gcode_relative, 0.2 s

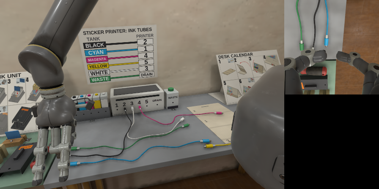R 576 234 84, -3 2 -100, -79 61 4, 19, tips 0 -22 158, 30 125 157, 0 20 160, -30 122 159. Base. Camera 122 332 405, 67 -64 -36, -71 -71 -6

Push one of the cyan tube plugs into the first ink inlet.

G91 G1 X-0.2 Y-5.3 Z-16.6 A-0.1 B0.0 C-0.9 S18.4
